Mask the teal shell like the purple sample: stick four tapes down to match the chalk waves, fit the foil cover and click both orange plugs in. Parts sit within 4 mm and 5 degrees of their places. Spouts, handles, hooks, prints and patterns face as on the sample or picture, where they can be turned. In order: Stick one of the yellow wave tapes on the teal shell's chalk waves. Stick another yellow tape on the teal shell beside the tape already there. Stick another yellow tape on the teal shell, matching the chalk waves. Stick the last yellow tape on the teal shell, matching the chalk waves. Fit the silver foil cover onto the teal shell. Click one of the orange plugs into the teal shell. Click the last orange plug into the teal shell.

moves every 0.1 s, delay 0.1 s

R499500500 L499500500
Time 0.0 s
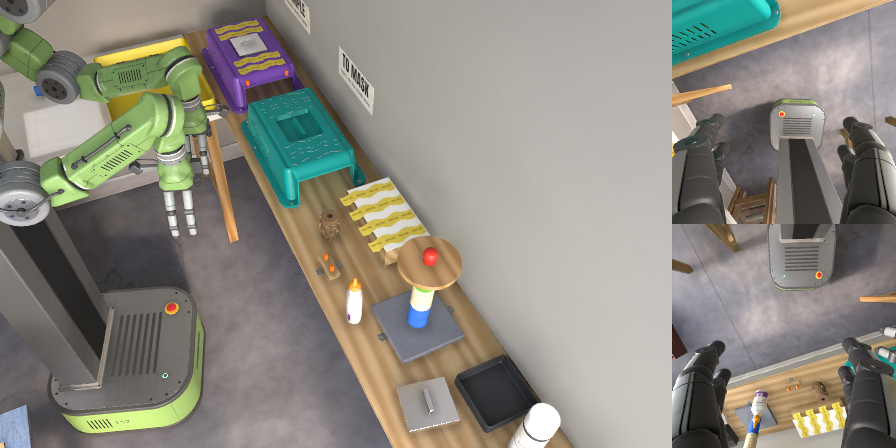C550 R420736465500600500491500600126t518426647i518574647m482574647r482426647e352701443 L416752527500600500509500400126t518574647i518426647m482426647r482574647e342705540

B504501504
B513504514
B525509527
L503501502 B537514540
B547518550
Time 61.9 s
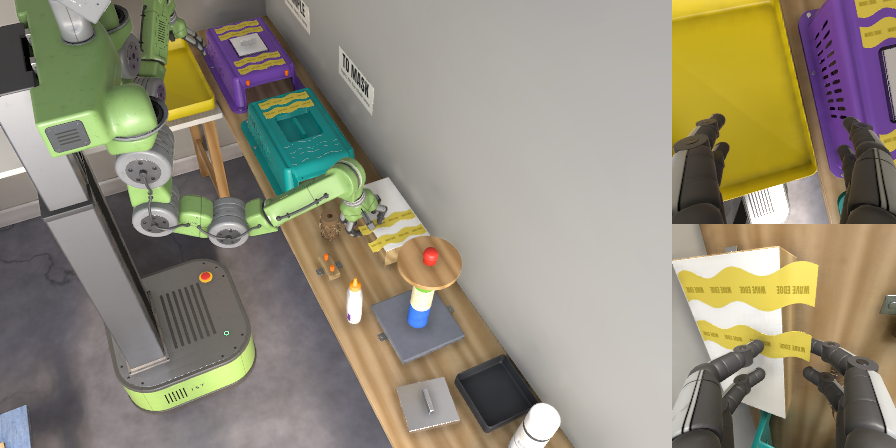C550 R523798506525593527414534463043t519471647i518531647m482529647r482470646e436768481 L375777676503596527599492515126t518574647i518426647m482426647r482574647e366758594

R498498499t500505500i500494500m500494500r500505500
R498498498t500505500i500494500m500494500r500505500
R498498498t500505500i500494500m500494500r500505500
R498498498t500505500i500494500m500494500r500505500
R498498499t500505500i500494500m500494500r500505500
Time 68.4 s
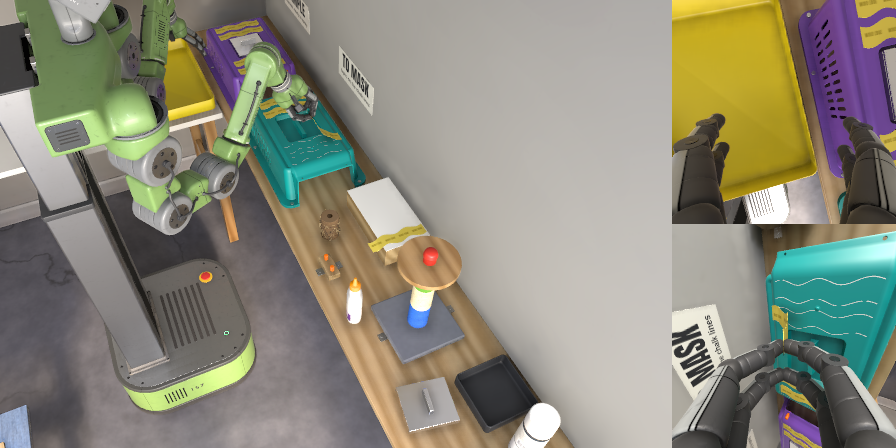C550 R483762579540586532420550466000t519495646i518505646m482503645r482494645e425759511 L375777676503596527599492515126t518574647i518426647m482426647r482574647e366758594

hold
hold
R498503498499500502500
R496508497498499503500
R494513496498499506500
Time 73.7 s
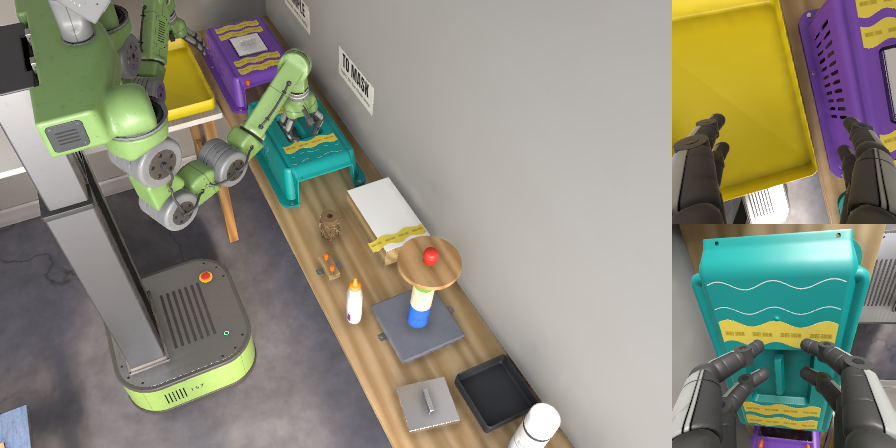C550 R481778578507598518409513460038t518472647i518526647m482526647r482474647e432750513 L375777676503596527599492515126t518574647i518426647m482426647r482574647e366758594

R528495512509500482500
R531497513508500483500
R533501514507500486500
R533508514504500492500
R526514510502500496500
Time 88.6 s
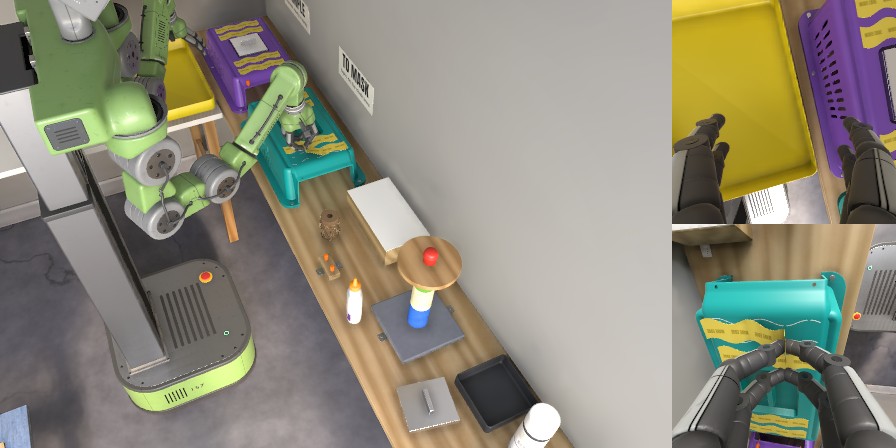C550 R478778564505598517409512460000t518496645i518506645m482504645r482496645e428754504 L375777676503596527599492515126t518574647i518426647m482426647r482574647e366758595

R493507496496500509500
R495504496497500507500
R497503497497500506500
R500505499497500506500
R501507500497500507500
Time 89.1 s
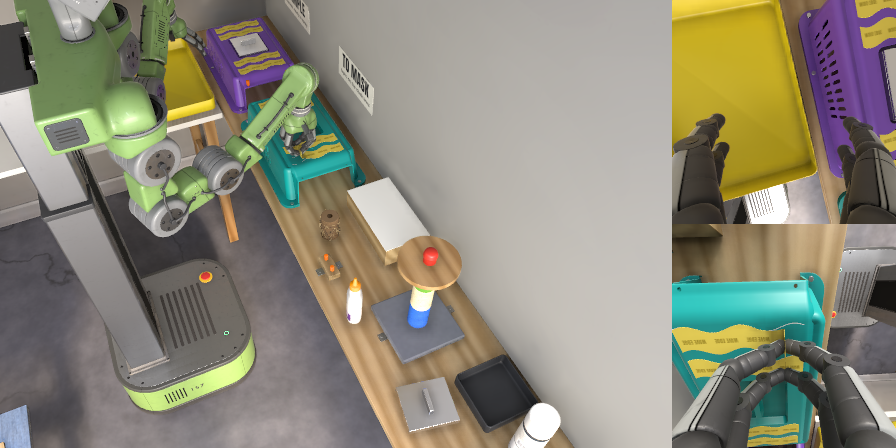C550 R475782563490599511408495460000t518496645i518506645m482504645r482496645e431748505 L375777676503596527599492515126t518574647i518426647m482426647r482574647e366758594

R502507500498500506500
R502508500499500504500
R501507500499500503500
Rt500528480i500456464
hold
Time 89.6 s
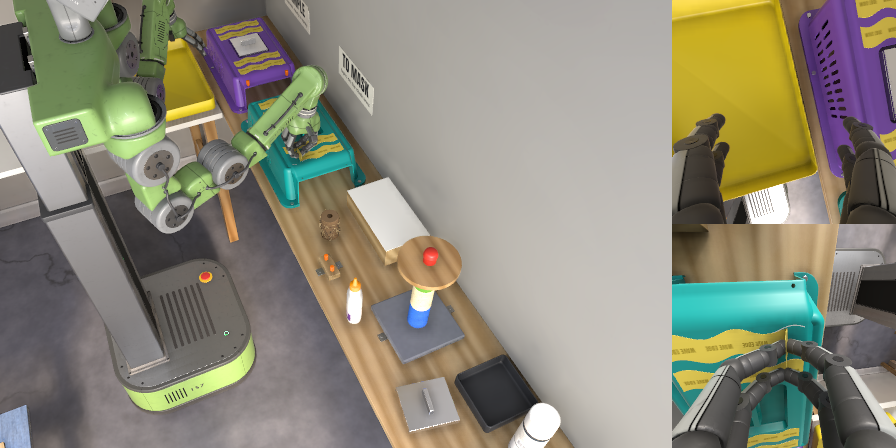C550 R475784563482598507409486461000t518498644i518508646m482504645r482496645e434745507 L375776676503596527599492515126t518574647i518426647m482426647r482574647e366758595

hold
Rt500508496i500471482m500476485r500524486
Rt500501500i500509500m500510501r500501500
Rm500512502
Ri500508499m500513502
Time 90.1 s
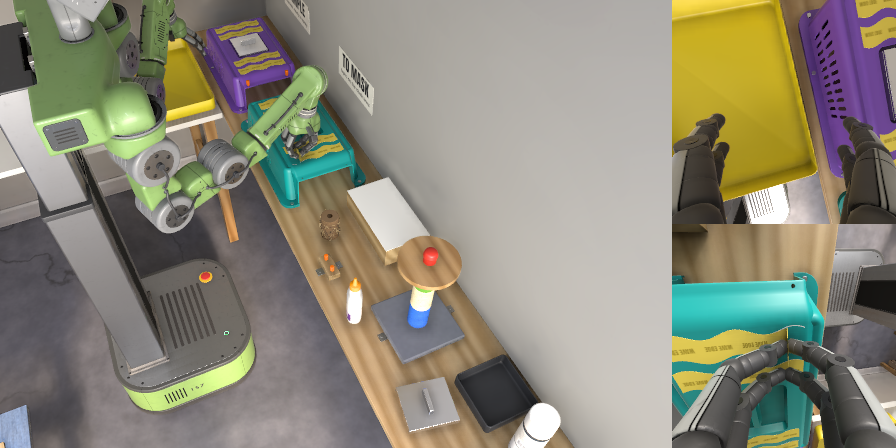C550 R476784563482598507409486461000t518499644i518512646m482509645r482496645e434745508 L375777676503596527599492515126t518574647i518426647m482426647r482574647e366758595

Rt500499501i500509498m500514502
R498499498i500510499m500514501
Rt500497501i500512499m500514500
Ri500515501m500514500
hold
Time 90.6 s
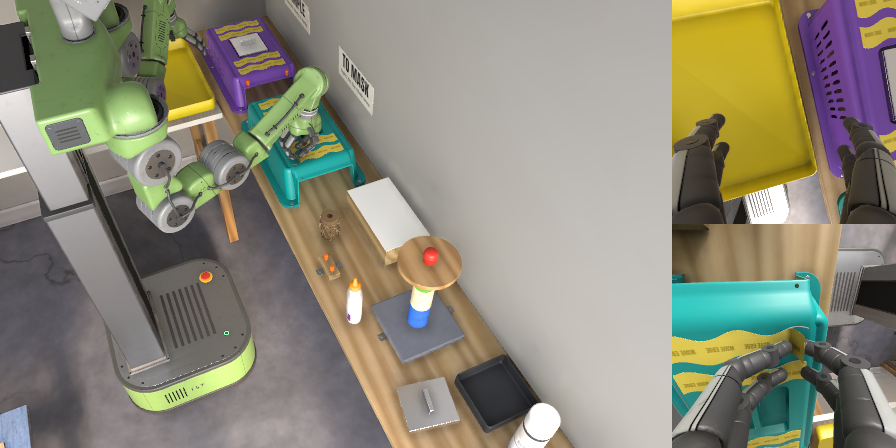C550 R476785563482598507409486460005t518502643i518522645m482530647r482496645e434746507 L375777676503596527599492515126t518574647i518426647m482426647r482574647e366758595

hold
hold
Ri500517501m500508499
Ri500519501
Ri500520501
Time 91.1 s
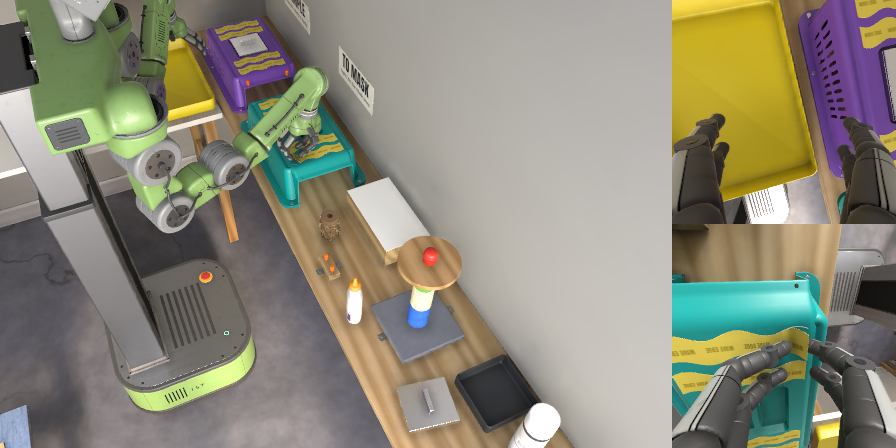C550 R476785563482598507409486460017t518500643i518533647m482540647r482496645e434746507 L375777676503596527599492515126t518574647i518426647m482426647r482574647e366758594

Ri500512499
Ri500502499
Ri500498499
R500498499500500499500t500488502i500480500m500483500r500487501
R501490499502500496500t500475503i500480500m500482500r500478502
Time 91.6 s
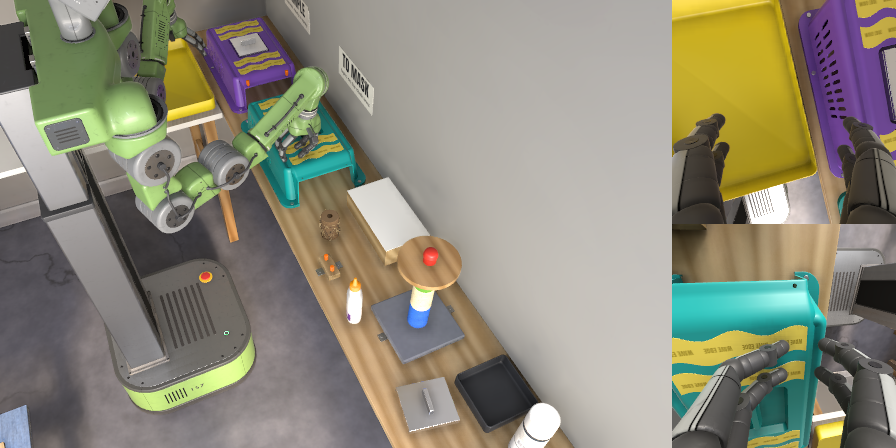C550 R476785563482598507409486461031t518498644i518545647m482544647r482496645e434746507 L375777676503596527599492515126t518574647i518426647m482426647r482574647e366758594

R503482500504500493500t500475502r500480501
R511482504506500488500t500486501
R519488508507500485500t500496500r500495500
R524493511507500483500t500501500
R526494512508500483500i500499500
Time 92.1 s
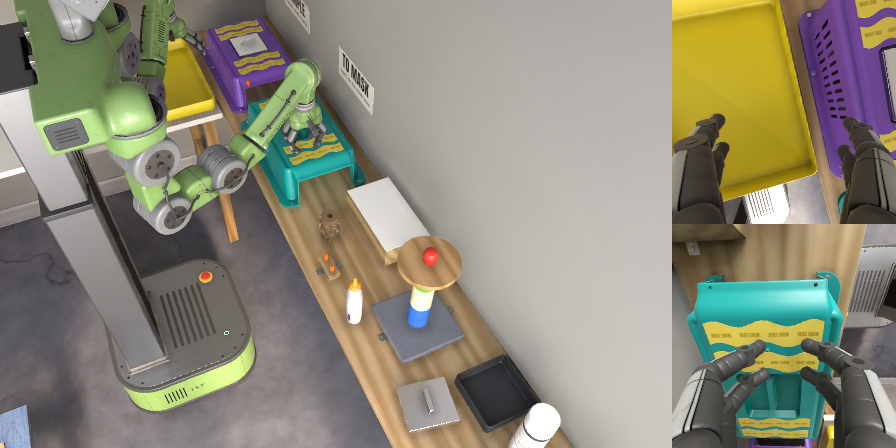C550 R482778566500599515408506460038t518473647i518527647m482527647r482474646e433749507 L375777676503596527599492515126t518574647i518426647m482426647r482574647e366758594

R527494512508500482500
R527494511508500482500
R529495512508500482500
R531498513508500484500
R533505514506500489500
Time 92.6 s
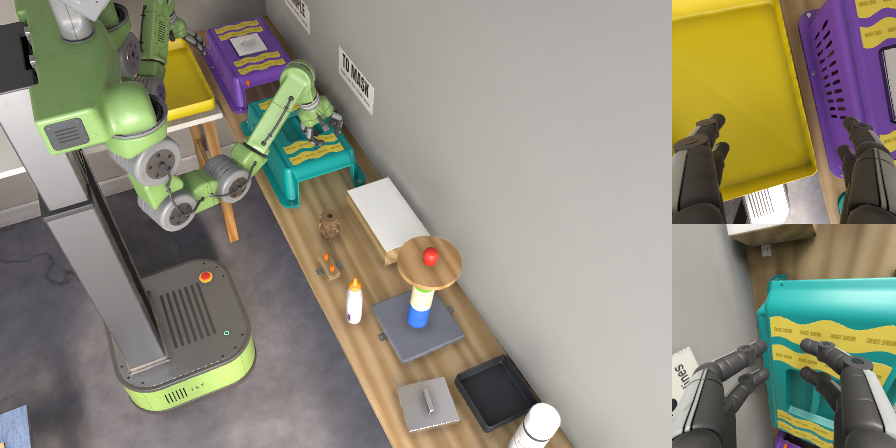C550 R498776573530591528416539463036t518474647i518526647m482527647r482474647e433759509 L375777676503596527599492515126t518574647i518426647m482426647r482574647e366758595

R532511513503500494500
R521515508
R507516502501500499500
R496512497
R490505493
